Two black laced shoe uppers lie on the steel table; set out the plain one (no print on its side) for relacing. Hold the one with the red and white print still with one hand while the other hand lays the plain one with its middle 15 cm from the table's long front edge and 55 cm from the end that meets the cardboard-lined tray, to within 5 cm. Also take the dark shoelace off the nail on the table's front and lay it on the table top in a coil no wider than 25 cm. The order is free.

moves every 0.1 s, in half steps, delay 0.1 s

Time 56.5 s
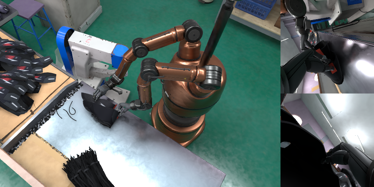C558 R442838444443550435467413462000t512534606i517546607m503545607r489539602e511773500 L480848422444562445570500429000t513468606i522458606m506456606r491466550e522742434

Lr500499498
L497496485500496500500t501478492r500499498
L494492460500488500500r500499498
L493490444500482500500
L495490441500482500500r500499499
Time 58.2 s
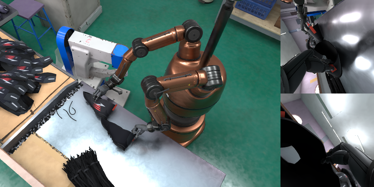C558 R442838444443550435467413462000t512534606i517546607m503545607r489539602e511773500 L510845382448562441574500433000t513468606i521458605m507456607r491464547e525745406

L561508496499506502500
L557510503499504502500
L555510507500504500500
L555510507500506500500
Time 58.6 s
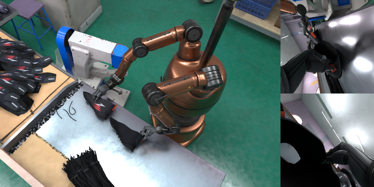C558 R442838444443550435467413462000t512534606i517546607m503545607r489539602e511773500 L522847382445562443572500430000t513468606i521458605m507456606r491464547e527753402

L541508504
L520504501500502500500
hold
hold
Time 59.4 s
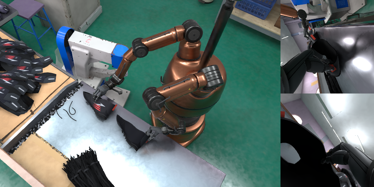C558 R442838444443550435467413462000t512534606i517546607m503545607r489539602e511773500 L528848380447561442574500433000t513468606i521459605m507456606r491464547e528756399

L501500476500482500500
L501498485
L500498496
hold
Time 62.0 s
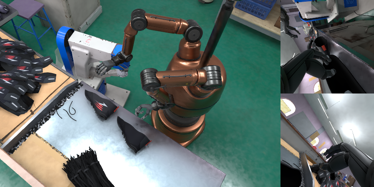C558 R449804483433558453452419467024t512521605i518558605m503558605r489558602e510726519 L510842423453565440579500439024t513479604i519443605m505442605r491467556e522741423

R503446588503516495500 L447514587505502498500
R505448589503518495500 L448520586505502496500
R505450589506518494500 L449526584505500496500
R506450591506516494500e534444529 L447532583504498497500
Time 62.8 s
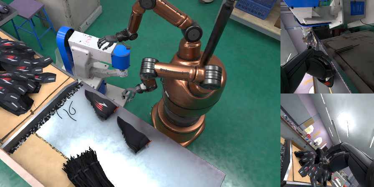C558 R450788512430564469441423474024t512521605i518558605m503558605r489558602e520707531 L488855457457570442580500441024t513479604i519443605m505442605r491467556e523751443

L460538558504496497500
L482516529
L494502506
hold
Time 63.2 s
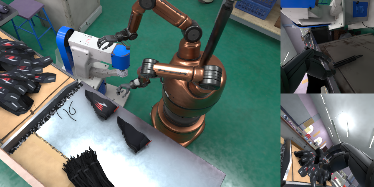C558 R450788512430564469441423474024t512521605i518558605m503558605r489558602e520707531 L481861467460571442582500442024t513479604i519443605m505442605r491467556e524757448

hold
hold
L479508498
L457516495
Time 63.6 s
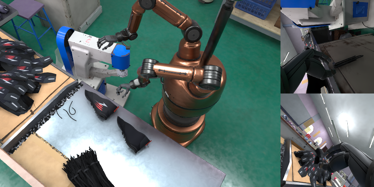C558 R450788512430564469441423474024t512521605i518558605m503558605r489558602e520707531 L480862467459571443582500442024t513479604i519443605m505442605r491467556e524758447

L452518493
L460516490
L472516485
L479514480
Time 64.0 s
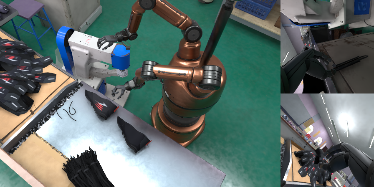C558 R450788512430564469441423474024t512521605i518558605m503558605r489558602e520707530 L471866465459571442582500442024t513479604i519443605m505442605r491467556e525762447

L484514478
L488514480
L491508486
hold
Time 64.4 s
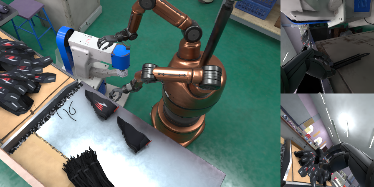C558 R450788512430564469441423474024t512521605i518558605m503558605r489558602e520707530 L468869461459571442582500442024t513479604i519443605m505442605r491467556e525765444

hold
Lt500496500i500504500m500505500
hold
Lt500496500i500504500m500506500
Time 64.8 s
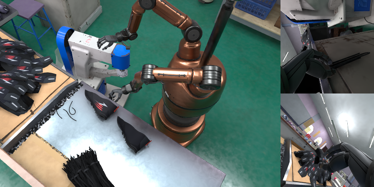C558 R450788512430564469441423474024t512521605i518558605m503558605r489558602e520707530 L467869460459571443582500442019t513477604i519445605m505445606r491467556e525765444

Lt500496500i500504500m500506500
Li500504500m500506500
Lt500496500i500504500m500506499
Lt500496500i500505500m500506499
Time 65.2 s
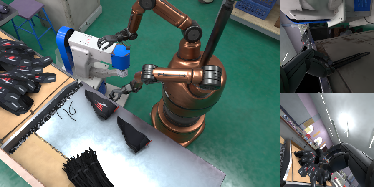C558 R450788512430564469441423474024t512521605i518558605m503558605r489558602e520707531 L467869461459571443582500442009t513472604i520450605m505451606r491467556e525765444

Lt500496500i500505500m500506499
Lt500496500i500505500m500506500
Lt500496500i500501500m500506499
L503498499t500496500
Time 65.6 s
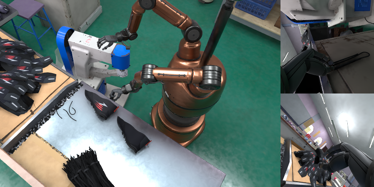C558 R450788512430564469441423474024t512521605i518558605m503558605r489558602e520707531 L467869461459571443582500442002t513469605i520453606m505455606r491467556e525765444

L504486502t500497499i500504499m500504498
L508472506t501492497i499507498m499506497r500500498
L516466517t501487495i498510497m499508496e495472504
L523468530t500492497i499506498m499506497r500500497e498476512
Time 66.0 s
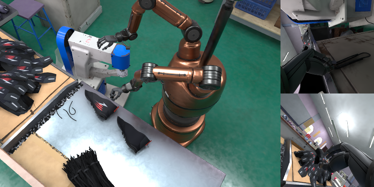C558 R450788512430564469441423474024t512521605i518558605m503558605r489558602e520707530 L469864462459571443582500442000t513466604i519458605m505457605r491466555e524760445

L527472539t500495498m500504498e501476519
L529474540t500496499r500500498e502480522
L518484525i500501500r500500498
Lr500500498
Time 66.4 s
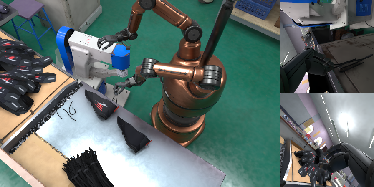C558 R450788512430564469441423474024t512521605i518558605m503558605r489558602e520707531 L474859470459571443582500442000t514466604i520458605m505457605r491466552e524756448

Lr500500498
Li499502499r500499498
hold
hold
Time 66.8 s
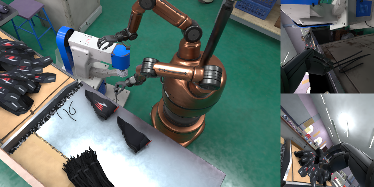C558 R450788512430564469441423474024t512521605i518558605m503558605r489558602e520707530 L474859470459571443582500442000t514466604i520458605m505457606r491466550e524756448

Lr500499499
hold
hold
hold
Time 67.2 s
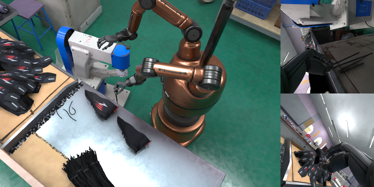C558 R450788512430564469441423474024t512521605i518558605m503558605r489558602e520707531 L474859470459571443582500442000t514466604i519458605m505457606r491465549e524756448

hold
hold
hold
hold
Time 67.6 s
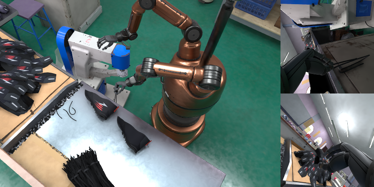C558 R450788512430564469441423474024t512521605i518558605m503558605r489558602e520707531 L474859470459571443582500442000t514466604i519458605m505457606r491465549e524756448

hold
hold
hold
hold
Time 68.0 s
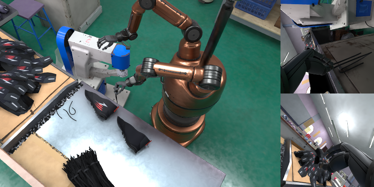C558 R450788512430564469441423474024t512521605i518558605m503558605r489558602e520707531 L474859470459571443582500442000t514466604i519458605m505457606r491465549e524756448

hold
hold
hold
hold
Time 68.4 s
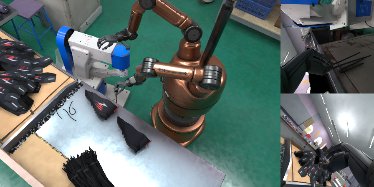C558 R450788512430564469441423474024t512521605i518558605m503558605r489558602e520707531 L474859470459571443582500442000t514466604i519458605m505457606r491465549e524756448

hold
hold
hold
hold
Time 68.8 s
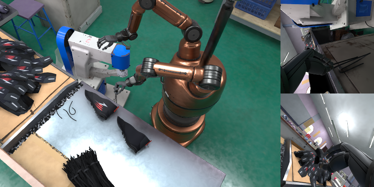C558 R450788512430564469441423474024t512521605i518558605m503558605r489558602e520707531 L474859470459571443582500442000t514466604i519458605m505457606r491465549e524756448

hold
hold
hold
L501452498503508506500
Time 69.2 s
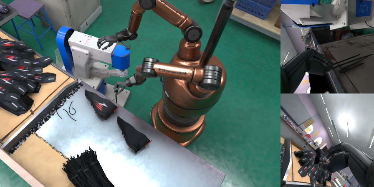C558 R450788512430564469441423474024t512521605i518558605m503558605r489558602e520707531 L474859470459571443582500442000t514466604i519458605m505457606r491465549e524756448

L501406498507514513500
R503498499 L501386498509518514500t500495498m500505498e496402464
L501390498509518514500t500493497i499503499e502410458
L499392497510518515500t500492497m499506497r500499499
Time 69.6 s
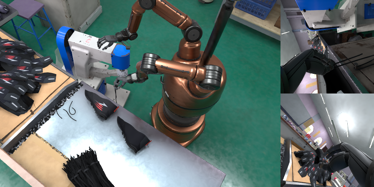C558 R450788512430564469441423474024t512521605i518558605m503558605r489558602e520707531 L474834470444569454572513432000t514466604i519458605m506457606r491465549e524737441

L500392496509518514500t500490497i499504499m499506497
L500390496509516514500t500492497r500499498
L501392498509516514500t500491497r500500499
L499390497510518515500t500492497e531424451
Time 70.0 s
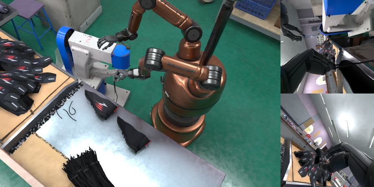C558 R450788512430564469441423474024t512521605i518558605m503558605r489558602e520707531 L473813470434566465562523425000t513465604i519459605m505458606r491464547e528718433

L500392496510518515500t500490496i499504498e534428448
L500392496509518514500t500492497i499503498e540430451
L499392497509518514500t500493498i500502499
L498392495509518514500t500495499i500501500m500504498
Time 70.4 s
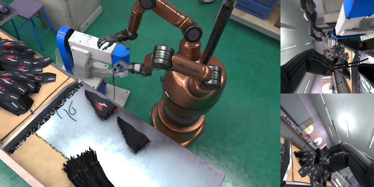C558 R450788512430564469441423474024t512521605i518558605m503558605r489558602e520707530 L473789469423561480549535420000t513465604i519459604m505458606r491464547e537703422

L500392491509518514500r500500501
L500392487510516512500
L500394482508514511500t500494498i499503499m499506498
L501394478508514511500t499495498
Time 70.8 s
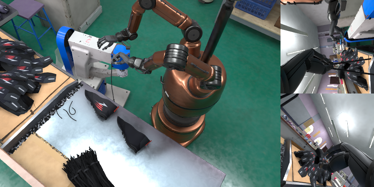C558 R450788512430564469441423474024t512521605i518558605m503558605r489558602e520707531 L473766467416554493535544417000t514465604i520458605m506457606r491464548e550690412

L500394475506512510500t499495498r500501501
L500396470507512508500
L500394470507512508500
L499396468506512510500
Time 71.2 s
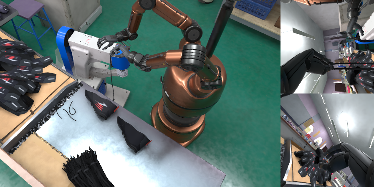C558 R450788512430564469441423474024t512521605i518558605m503558605r489558602e520707531 L472743461413548503524550417000t514466604i520459605m505459606r491465549e566682404

L499396468506512510500
L501396469506512510500
L502396467507512508500
L505404464507512508500
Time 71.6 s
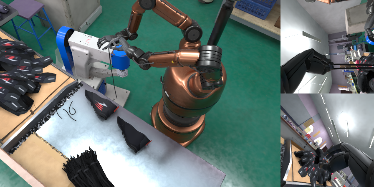C558 R450788512430564469441423474024t512521605i518558605m503558605r489558602e520707531 L472717453410541514512555418000t514466604i520459605m505459606r491465549e578678400

L513414459507512508500
L522430450
L532446444
L543458437499498497500
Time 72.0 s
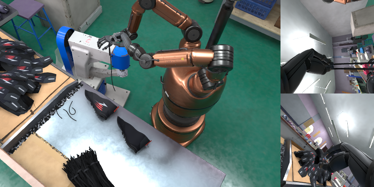C558 R450788512430564469441423474024t512521605i518558605m503558605r489558602e520707530 L477704444409538519507558419000t514466604i520459605m505459606r491465549e590675399

L551472430495494493500
L557486422494492490500
L562496417495492488500
L565498417497492489500t500492497i499503498m500504497
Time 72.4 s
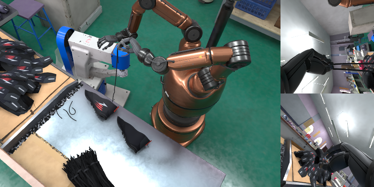C558 R450788512430564469441423474024t512521605i518558605m503558605r489558602e520707531 L489701427411544513515554417000t514466604i520459605m505459606r491465549e606672403

L565498417496492491500t500490497i499504499m500505497r500499499
L566498415494490490500t500489496i499505498
L566498415494490490500t500488495m499506496
L566498415494492490500t500487495i498506497m499507496r500500499
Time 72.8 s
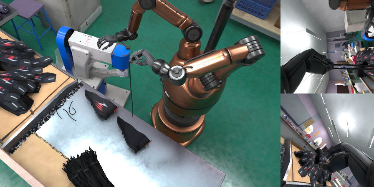C558 R450788512430564469441423474024t512521605i518558605m503558605r489558602e520707531 L503700408414551505525550417000t514465604i520460605m505459606r491464548e617672409

L564500414495492488500t500486495m499508496
L563502416495492488500i498506498e515500524
L562504417494490490500
L560510421494490490500
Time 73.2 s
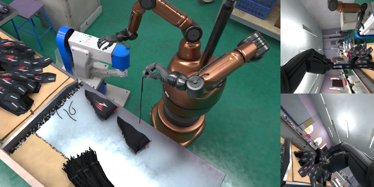C558 R450788512430564469441423474024t512521605i518558605m503558605r489558602e520707531 L518701390418557497534544417000t513465604i520459605m504460605r491464547e621672414

L557516426494492490500t501486494
L556524428495490488500t501490496i498504498m500506497
L552532432495490488500t500491497i499503499m500505498
L550540436495490488500t500494498i499502499m501504498
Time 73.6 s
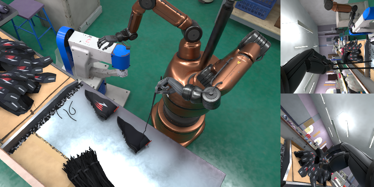C558 R450788512430564469441423474024t512521605i518558605m503558605r489558602e520707531 L530706374424564489543538418000t513465604i519460605m504460606r491464547e621672414

L546544438495490488500t500493498r500500501
L545546440492490489500m500504498
L547546441492490489500
L547546441495490488500i499503499
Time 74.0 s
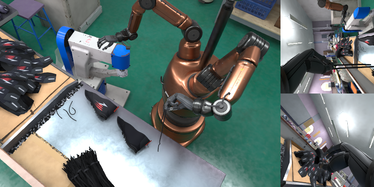C558 R450788512430564469441423474024t512521605i518558605m503558605r489558602e520707531 L541717360430569480552530420000t514466605i520460605m505460606r491464548e619672411

L542544446495490488500
L527528467
L511508488
hold
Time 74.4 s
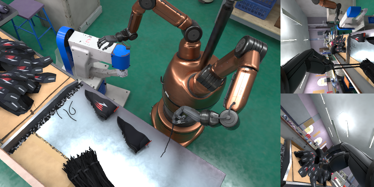C558 R450788512430564469441423474024t512521605i518558605m503558605r489558602e520707531 L547723352435572476557525422000t513466605i520460605m505460606r491464548e617672408

L499500502
hold
hold
hold
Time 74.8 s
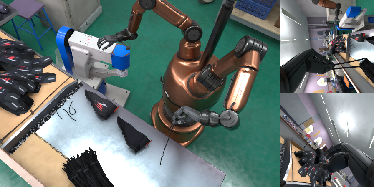C558 R450788512430564469441423474024t512521605i518558605m503558605r489558602e520707531 L547723353435572476557525422000t513466605i520460605m505460606r491464548e617672408

hold
L500498500
hold
hold
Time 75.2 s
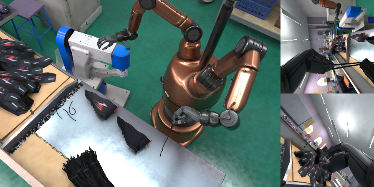C558 R450788512430564469441423474024t512521605i518558605m503558605r489558602e520707531 L547723353435572476557525422000t513466605i520460605m505460606r491464548e617672408

hold
hold
hold
hold
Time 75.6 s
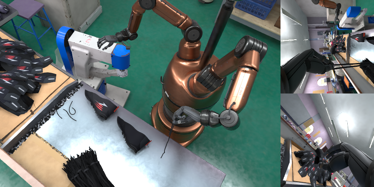C558 R450788512430564469441423474024t512521605i518558605m503558605r489558602e520707531 L547723353435572476557525422000t513466605i520460605m505460606r491464548e617672408

hold
hold
hold
hold
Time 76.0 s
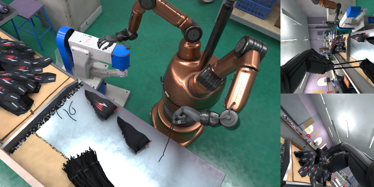C558 R450788512430564469441423474024t512521605i518558605m503558605r489558602e520707531 L547723353435572476557525422000t513466605i520460605m505460606r491464548e617672408

hold
hold
hold
hold
